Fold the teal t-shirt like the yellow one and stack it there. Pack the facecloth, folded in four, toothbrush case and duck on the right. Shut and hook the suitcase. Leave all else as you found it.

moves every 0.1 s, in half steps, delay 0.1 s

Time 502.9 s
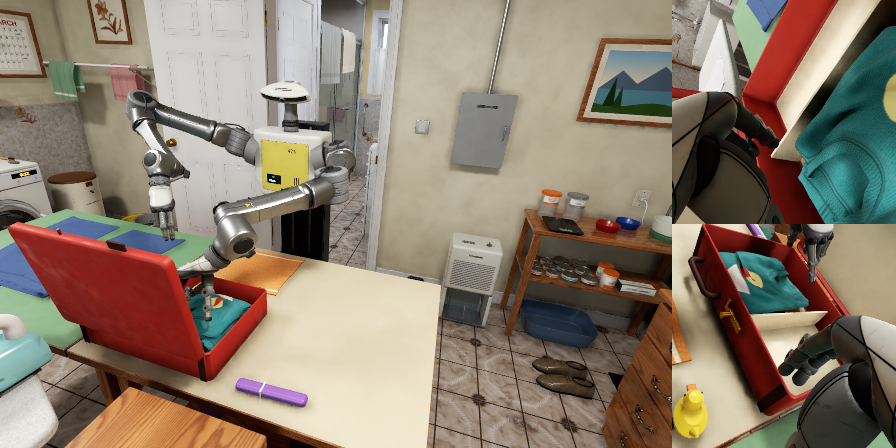C523 R365628519500600500533500406085t510500634i525602636m507602635r489543571e313540611 L414638430487590458595500470074t509510633i517387634m506453580r489456572e503576504

hold
hold
hold
hold
hold
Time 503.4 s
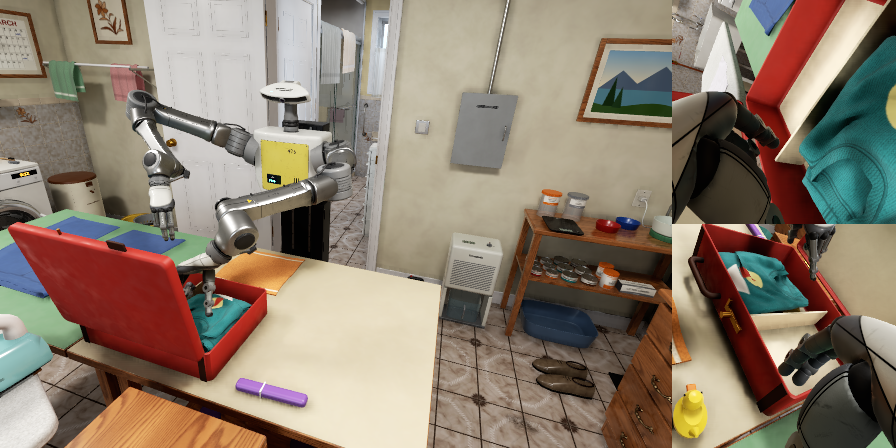C523 R365628519500600500533500406085t510500634i525602636m507602635r489543571e313540611 L414637430487590458595500470074t509510633i517387634m506453580r489456572e503575504

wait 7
L504508511501500502500
L506518517501502504500
L506530519502502506500
L506534519503504508500
L506540517503504508500
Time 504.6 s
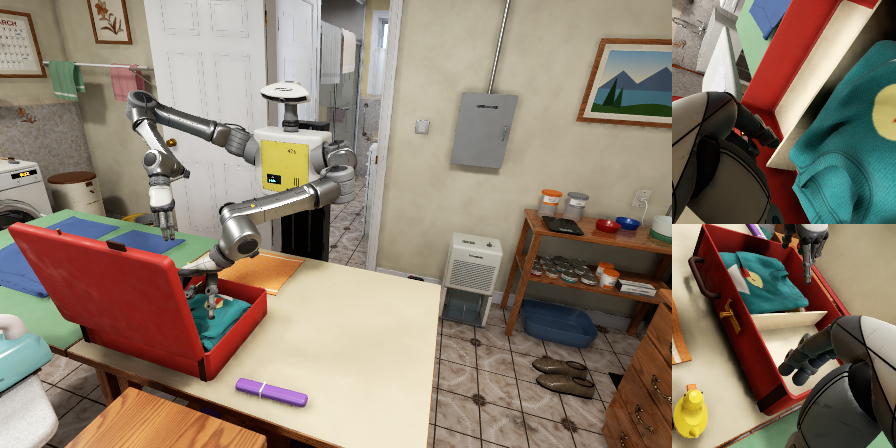C523 R365628519500600500533500406085t510500634i525602636m507602635r489543571e313540611 L414643433483590460595504468074t509510633i517387634m506453580r489456572e507578504

L505542513503504508500
L503542508502502506500
L503542503
L502534499e480526503
L502526499e480520503
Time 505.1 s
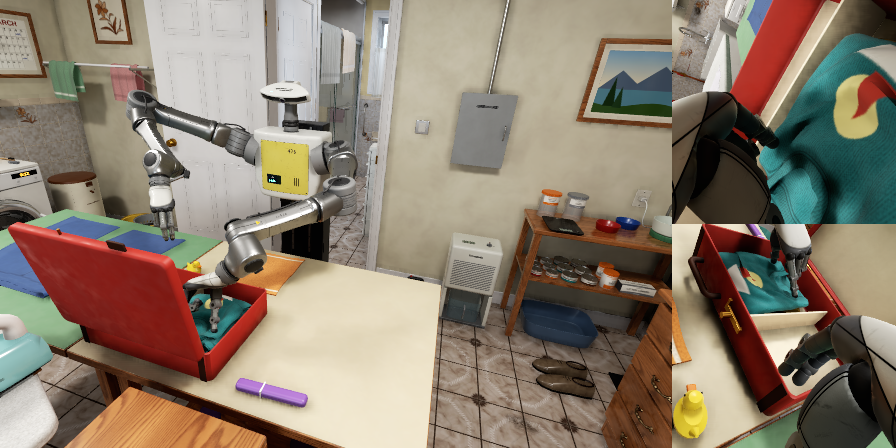C523 R365628519500600500533500406085t510500634i525602636m507602635r489543571e313540611 L415654434479590461594508467074t509510633i517387634m506453580r489456572e507587504

L501514502e481514500
hold
hold
hold
hold
hold
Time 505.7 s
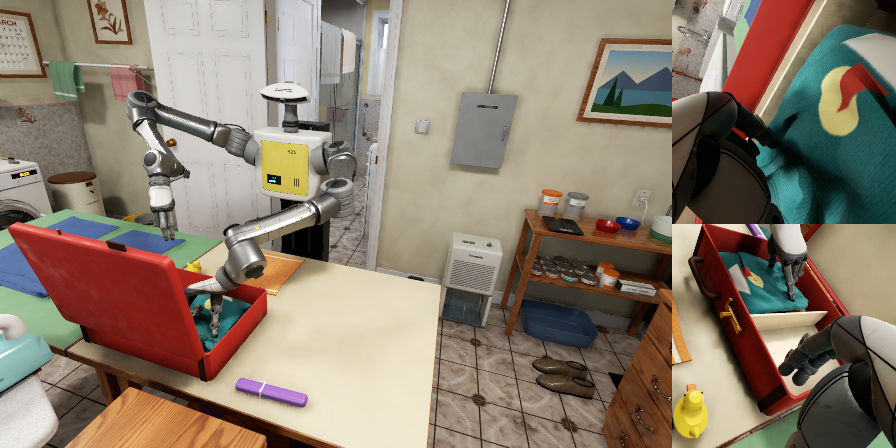C523 R365628519500600500533500406085t510500634i525602636m507602635r489543571e313540611 L414656434479590461594507467074t509510633i517387634m506453580r489456572e506588504

L501498502t500499500
hold
hold
L503498501
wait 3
L502498499
L501498496
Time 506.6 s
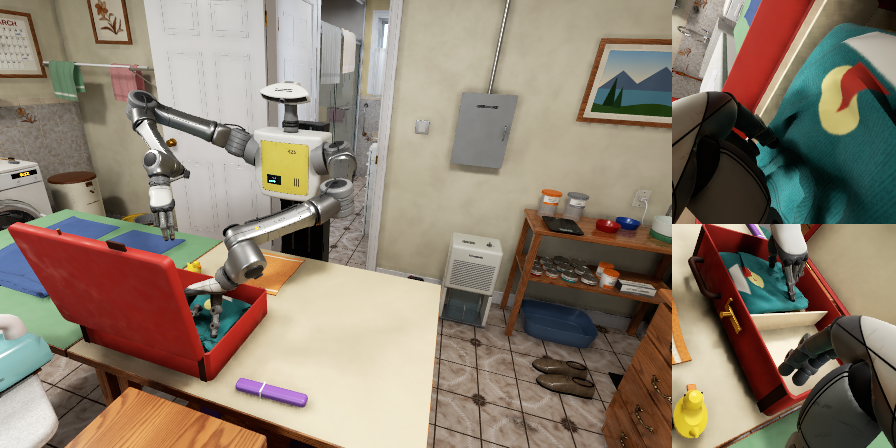C523 R365628519500600500533500406085t510500634i525602636m507602635r489543571e313540611 L414656434479590461594508467073t509510633i517387634m506453580r489456572e505588504

L497498491t500500499
L496498489
L495498487
L497498486498500501500t500499500
L498498488t501497501
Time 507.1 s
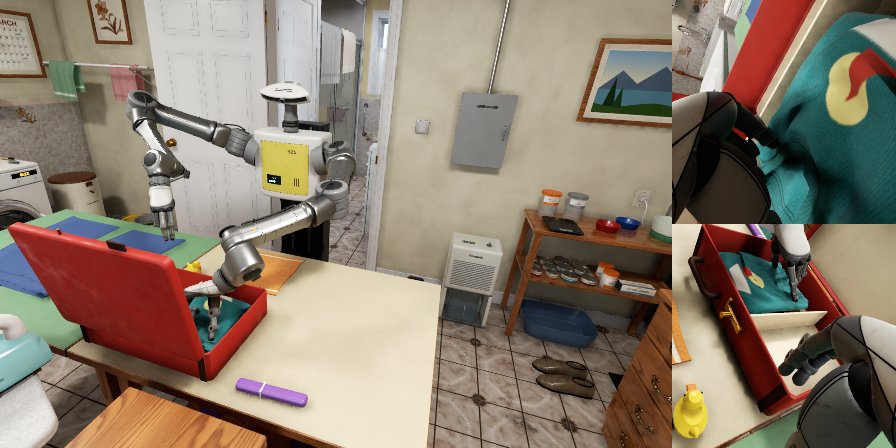C523 R365628519500600500533500406085t510500634i525602636m507602635r489543571e313540611 L413656430479590461594508467073t509509632i517387634m506453580r489456572e499590505

L498498488
L497498491t501497501
L498496494
hold
hold
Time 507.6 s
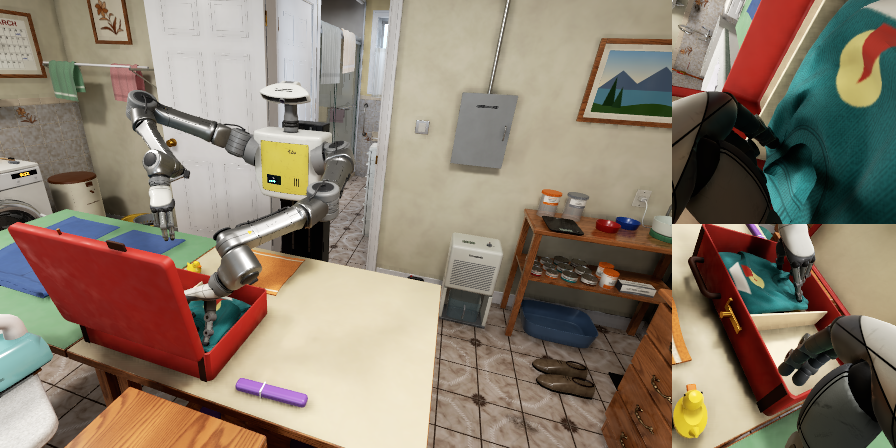C523 R365628519500600500533500406085t510500634i525602636m507602635r489543571e313540611 L412656427479590461594508467069t509506633i517387634m506453580r489456572e494591506

Lt500503500
L503498503t500504500
L503498503
Lt500502500
hold
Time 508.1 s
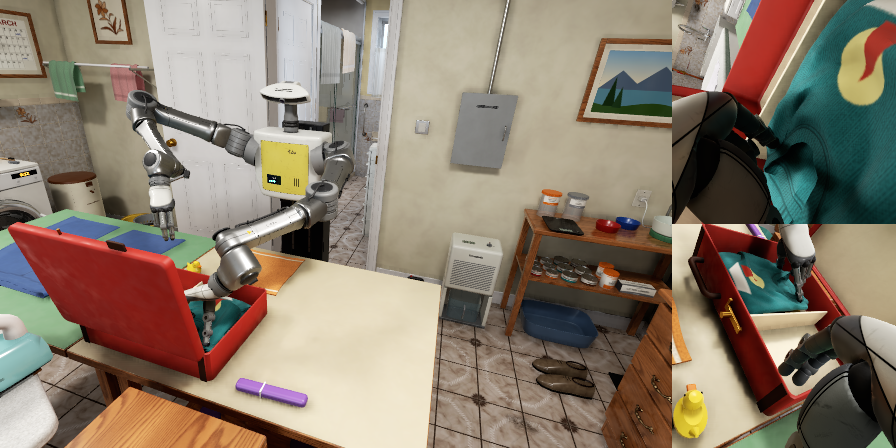C523 R365628519500600500533500406085t510500634i525602636m507602635r489543571e313540611 L412656427479590461594508467074t509510633i517387634m506453580r489456572e494591506

hold
L504496505
L504496507
hold
hold
hold
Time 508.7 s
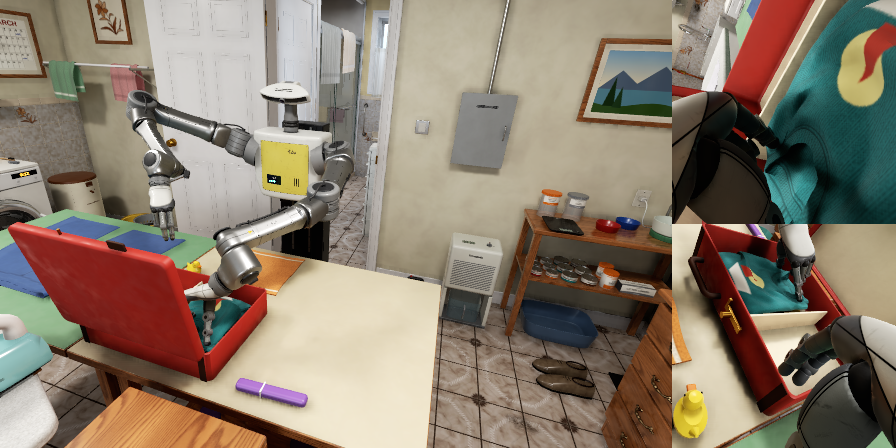C523 R365628519500600500533500406085t510500634i525602636m507602635r489543571e313540611 L412656427479590461594508467074t509510633i517387634m506453580r489456572e495591506

L503498501498500501500
L501498497496500501500
L502500493494500502500
L501500491492500503500
L501500491492500503500
L500498494492500503500
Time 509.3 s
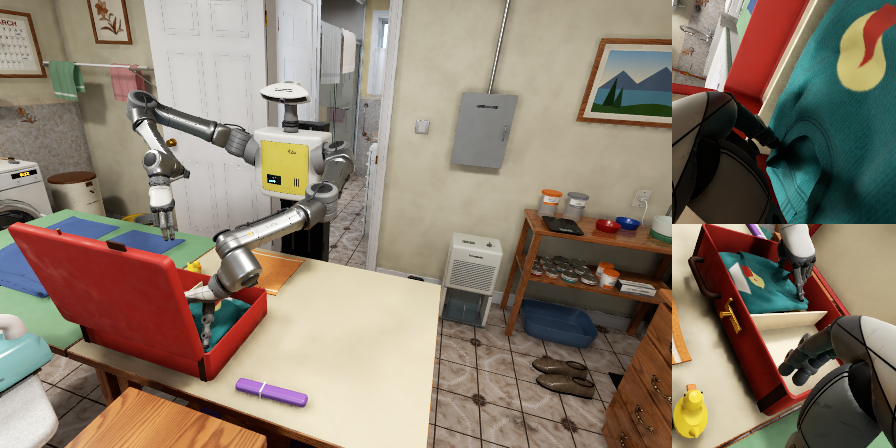C523 R365628519500600500533500406085t510500634i525602636m507602635r489543571e313540611 L412656425478587457594507466074t509510633i517387634m506453580r489456572e493592506

hold
hold
hold
L504484505
L504470505
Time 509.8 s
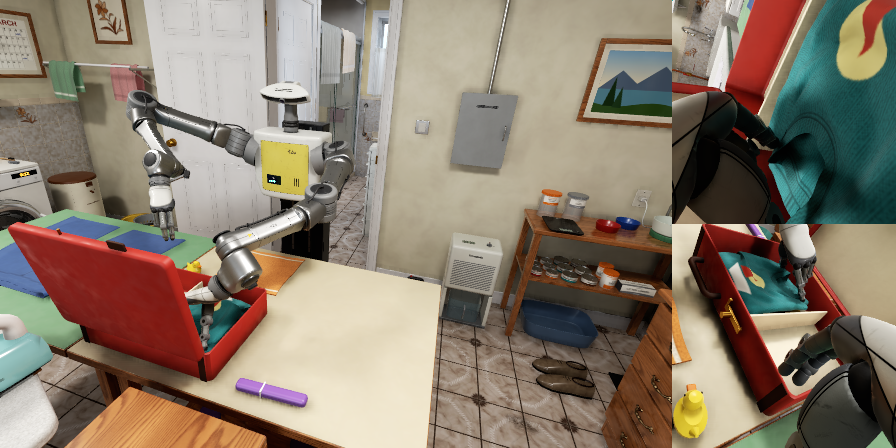C523 R365628519500600500533500406085t510500634i525602636m507602635r489543571e313540611 L412656424477586455594507466074t509510633i517387634m506453580r489456572e493592506

L504456507
L505450509504498499500e506468498
L508444516506496498500e517458494
L510440524508492499500e528456490
L515448533512490498500e540456495
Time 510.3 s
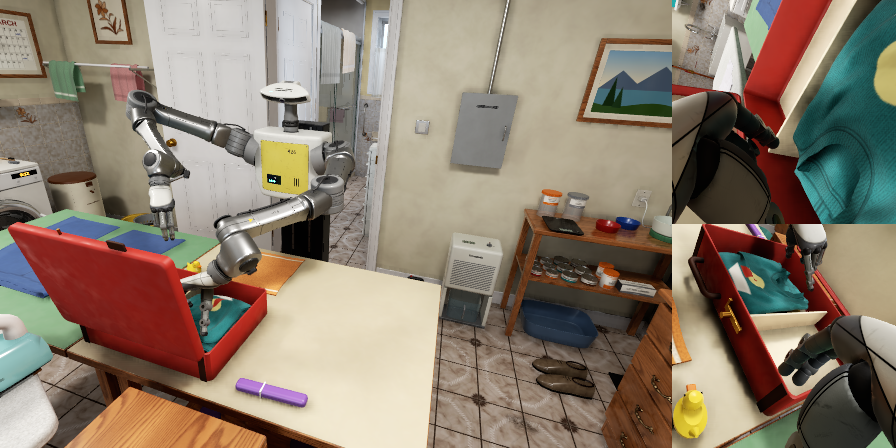C523 R365628519500600500533500406085t510500634i525602636m507602635r489543571e313540611 L412644426479588457595507469074t509510633i517387634m506453580r489456572e501583504

L519456536512486498500
L519466536513484495500
L519470536513482495500
L519476538513480495500
L521480537511480496500
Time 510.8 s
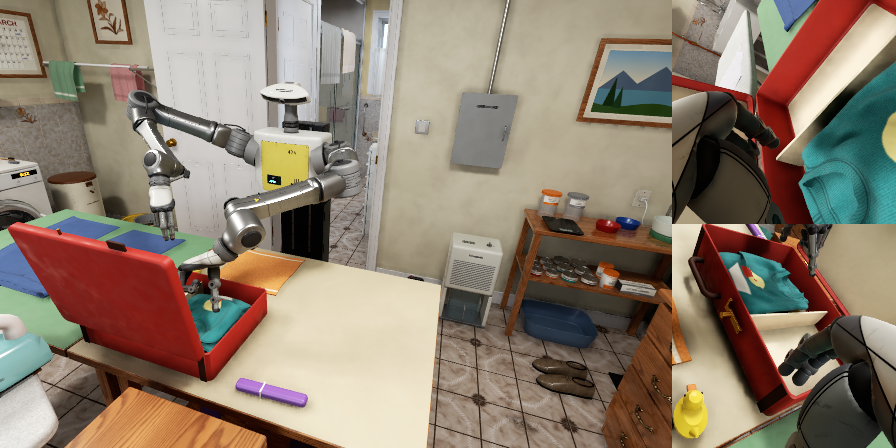C523 R365628519500600500533500406085t510500634i525602636m507602635r489543571e313540611 L417635436489593466599507487074t509510633i517387634m506453580r489456572e511569504

L520486535511482496500
L518490534512484498500e512464504
L517492530510488499500e508468504
L513494525508490497500e503478503
L510498516e501490504
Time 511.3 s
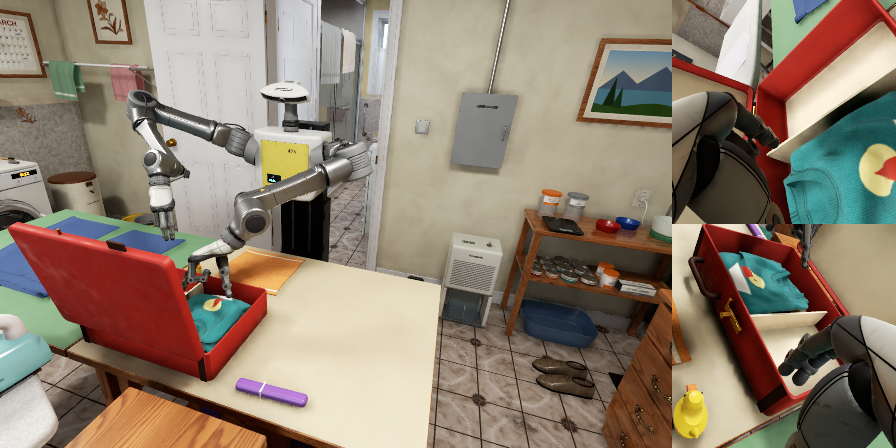C523 R366628519500600500533500406085t510500634i525602636m507602635r489543571e313540611 L421633443494596472600505498074t509510633i517387634m506453580r489456572e516559506

Le496502499
hold
hold
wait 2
L501498502
L500498500
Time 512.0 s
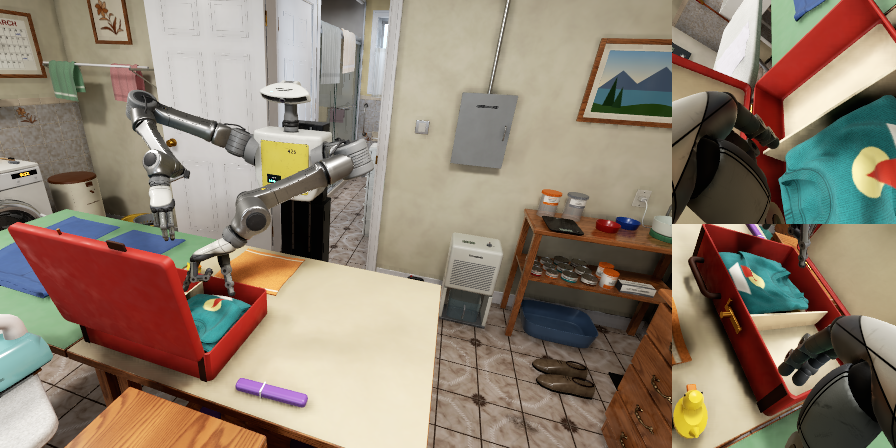C523 R366628519500600500533500406085t510500634i525602636m507602635r489543571e313540611 L422634444495596473600505499074t509510633i517387634m506453580r489456572e516558506

hold
hold
hold
B496501500
B485504499
B470509498
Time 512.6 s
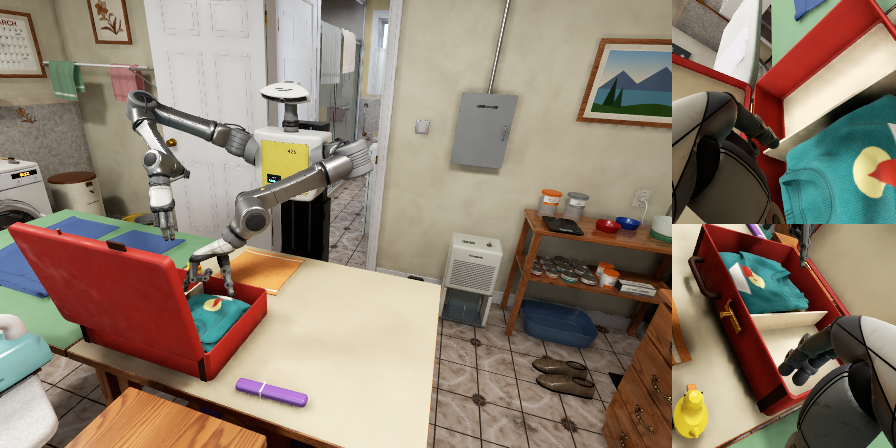C523 R366629520500600500533500406085t510500634i525602636m507602635r489543571e314540613 L422634444495596473600505499074t509510633i517387634m506453580r489456572e517558508

B457513498
B448516497
B444517497
B446516497
B454514498
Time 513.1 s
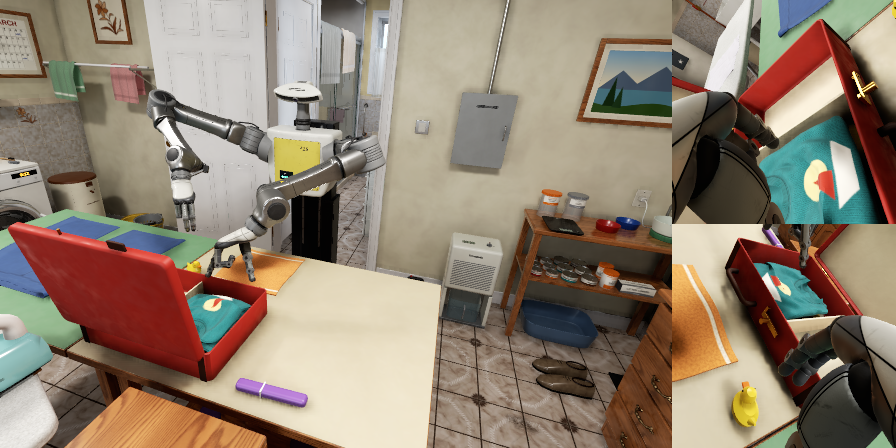C523 R381628545500600500532500405085t510500634i525602636m507602635r489543571e329540636 L436633468495596472600505498074t509510633i517387634m506453580r489456572e531558529

B468510498
B483505499
hold
hold
L499498503
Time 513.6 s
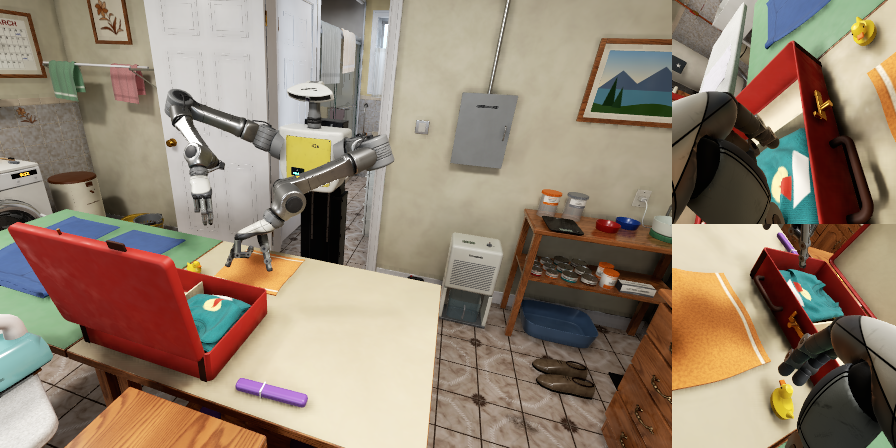C523 R386629551500600500532500405085t510500634i525602636m507602635r489543571e335540643 L441634474495596473600505498074t509510633i517387634m506453580r489456572e535559536

hold
hold
hold
hold
hold
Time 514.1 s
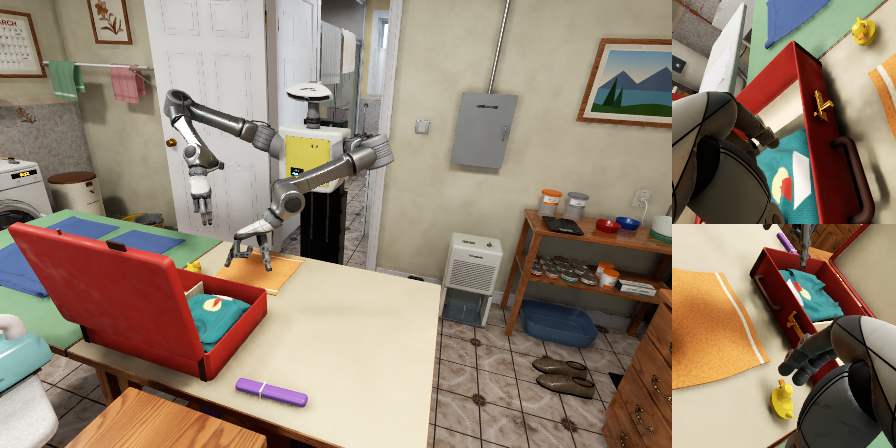C523 R386628552500600500532500405085t510500634i525602636m507602635r489543571e334540644 L441633475495596472600505498074t509510633i517387634m506453580r489456572e535558536

hold
hold
hold
Li502500500m500500508
Li505500500m499492529
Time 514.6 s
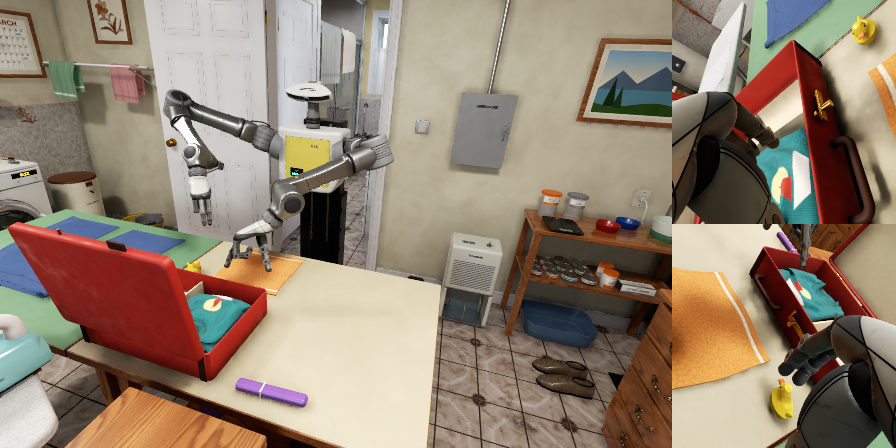C523 R386628552500600500532500405085t510500634i525602636m507602635r489543571e334540644 L440633475495596473600505498074t509510633i517387634m506453580r489456572e535558536

Li507500501m499464549
Li507500501m500438544
Lm501451525
Lm502470504
Lm501488500
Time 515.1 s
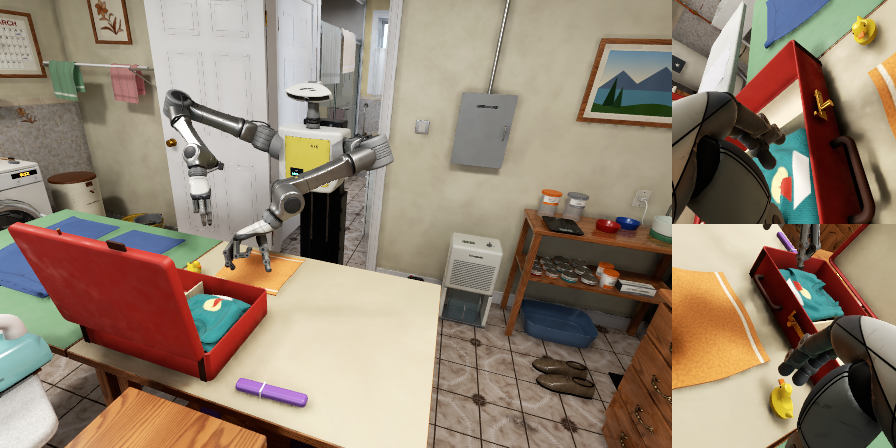C523 R386628551500600500532500405085t510500634i525602636m507602635r489543571e334540644 L440633475495596473600505498102t509510633i526389635m506395636r489456572e535558536

hold
R505500502t500501500i500498500m500497500 L504498505500498500500t501495501i500501500m500505500
R512500504500502500500t501504500i500495500m500494500 L509498514503494501500t501492501i500505500m500512500
R520502508498504501500t501508500i500491500m500491500 L514498522503488501500t502490501i500507500
R524504508498506501500t502510500i500490500m500489500 L517498530504484501500t502490500i500506499m500509500
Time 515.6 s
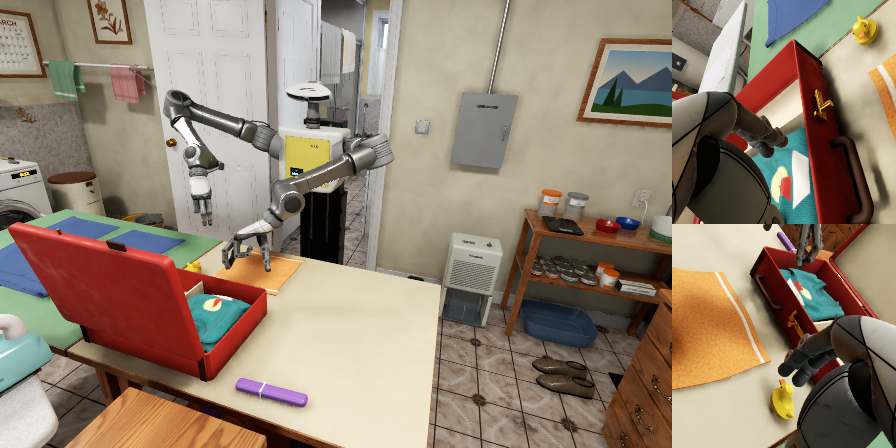C523 R387629552500600500530500405076t511504634i525597636m507596635r489543571e334541643 L442634477496596474600505502088t510502634i525396637m507399635r489456572e537555536

R525508510500508500500t502510500i500489500m500490500 L519498536505484502500t502490500m500509500
R527508510499508498500t501508500i500496500m500495500 L522500537505482502500t502491500i500505499m500511500
R531510510497508499500t500503500i500496500m500497500 L525502540507480502500t502490500i500507500m500510500e508462512
R533510509498508501500t500503500 L524502544509478501500t502491500i500509500m500505500e528488507
R534512511498508501500i500497500m500497500r500500499 L524504551509476501500t500497500i500510500m500503500e547518500
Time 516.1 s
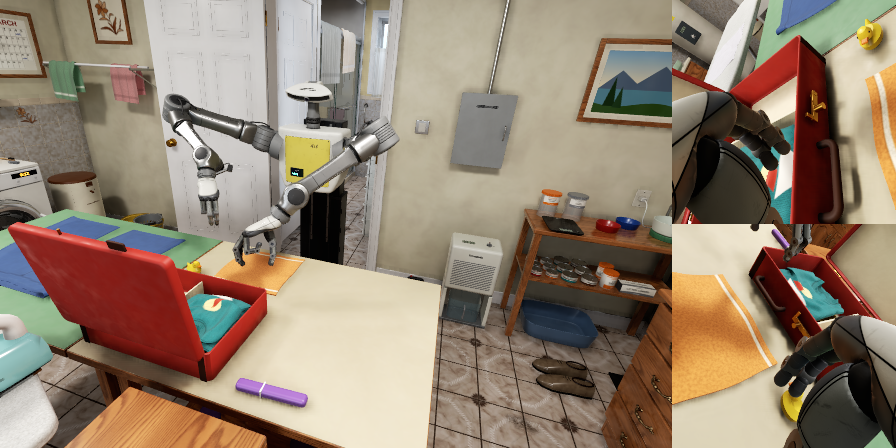C523 R393631554500600499524499403056t513514634i525587636m507587635r489543571e333545640 L446633485498597477598506517064t512489634i525405636m507412635r489456572e541545540

R536514511498508501500t500499500i500499500m500499500r501500500 L527508552508476504500t500497500i500504500e554534498
R536516511497510499500t500501500 L526506555508474504500i500504500
R538518510497510499500 L526504556510474503500t500499500i500501500m500501500
R535518509497510499500 L525504557510474503500t500494499i500504499m500504499r500500498
R535518509498510501500r499500500 L523504560508472504500t500499500i500501500m500501500r500501500
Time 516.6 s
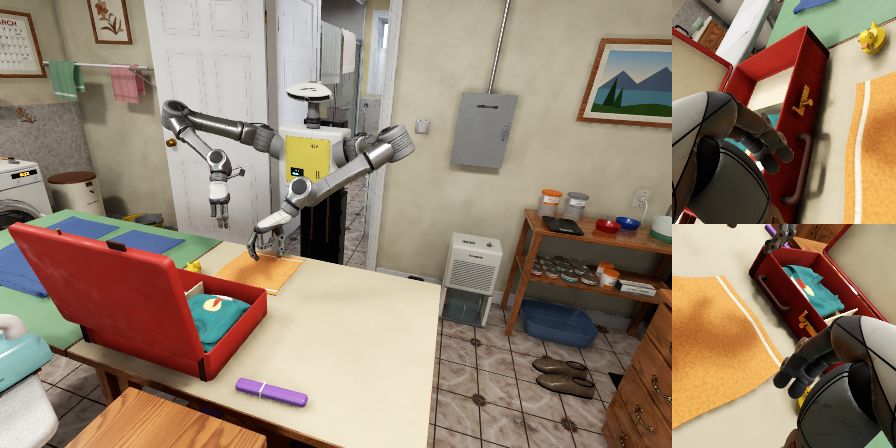C523 R402635556500600497516497401053t513516634i525586636m507585635r490543571e334552634 L453635498501599484592506539055t513485634i525412636m507414635r489456572e555553540

R535520509500512500500 L524508562508474504500i500501500m500499500
R534522507500510500500 L525512563508476504500r500500501
R534522505500508500500 L525514563507478502500m500499500
R532524506498508501500e515522459 L523520564505478502500e517524500
R532524506500508500500 L523524564505478502500
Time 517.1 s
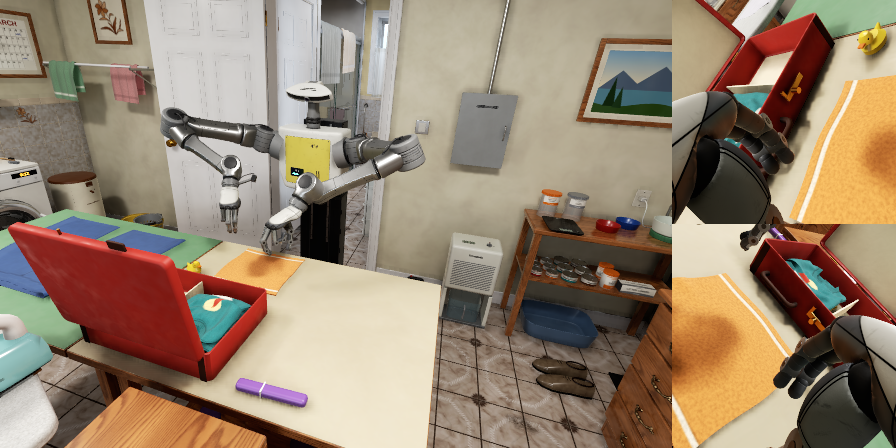C523 R410641557500600497507497400053t513516634i525586636m507585635r489543571e336558624 L458638514500600490581506559053t513484634i525414636m507414635r489457571e564560541

R529526504500508500500 L520528563505480502500
R529524503500508500500 L521530560505480502500
R527526503500508500500 L519530559505480502500
R525524504500506500500 L518530557504482501500
R522524503500506500500 L518530555503484501500e494530496
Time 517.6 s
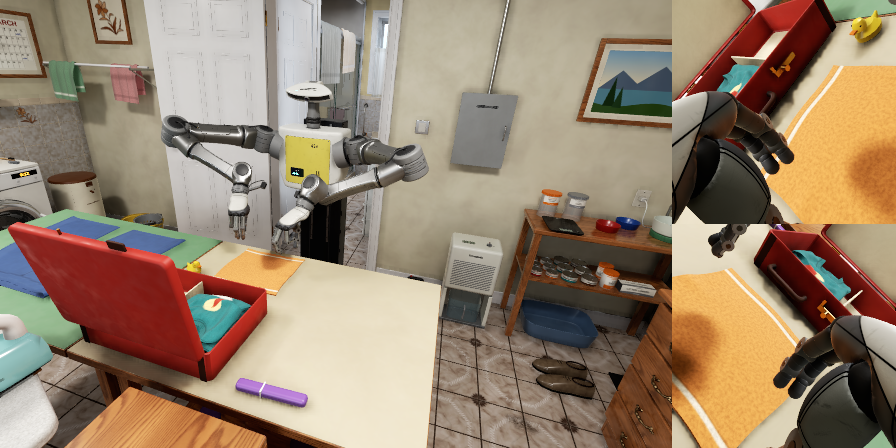C523 R417647558500600497500497400053t513516634i525586636m507585635r489543571e341565615 L464645529499600494568505573053t513484634i525414636m507414635r489456572e566570541

R520522503500506500500 L516530552503484501500e496534495
R518522502500506500500 L515528548503486501500e496536495
R516520503 L514526544504488501500e494532496
R513518502498504501500 L511524538503488501500
R511514502 L509520531502490499500
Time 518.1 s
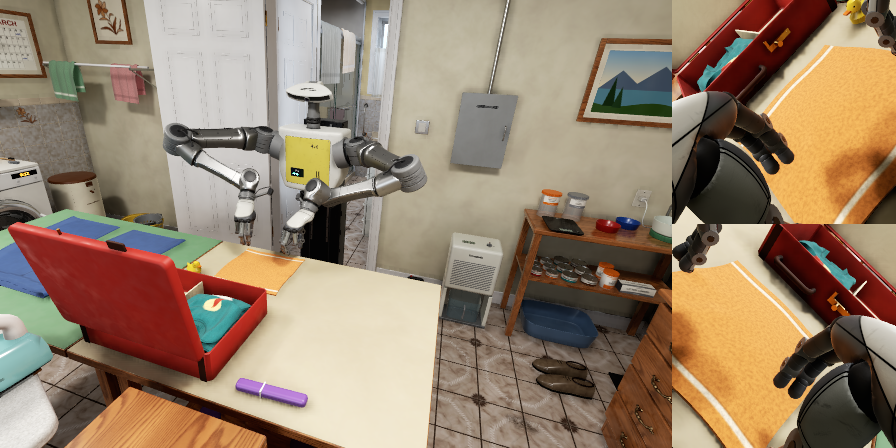C523 R422654558500600497495497400053t513516634i525586636m507585635r489543571e344571609 L468653542498600497557504582053t513484634i525414636m507414635r489456572e565578541

R507506502500502500500 L504510518
R503500501
L501498502500500500500
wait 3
R501500502
hold
hold
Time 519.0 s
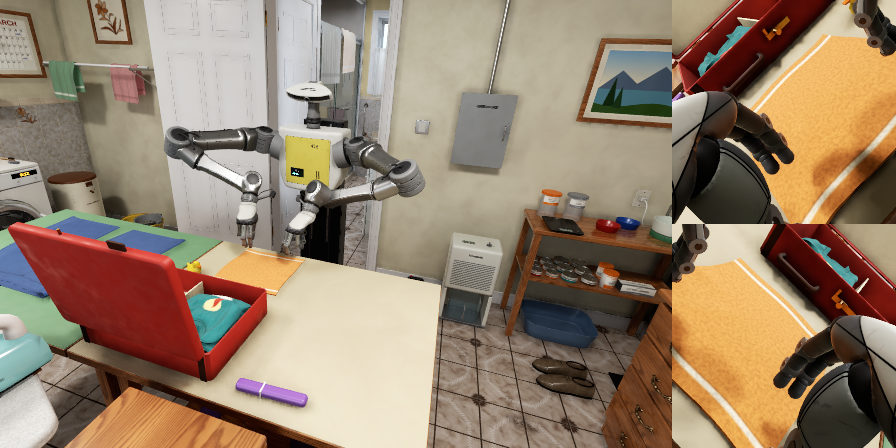C523 R423655558500600497494497400053t513516634i525586636m507585635r489543571e345572608 L468655544498600497555504583053t513484634i525414636m507414635r489456572e565580540

hold
R501504502500502500500 L501504502
R501510502 L501512502500498500500
R503516501500504500500 L502518499500496500500
R503520501500506500500 L502520499500494500500
R503522503500506500500e507518489 L502522499500494500500
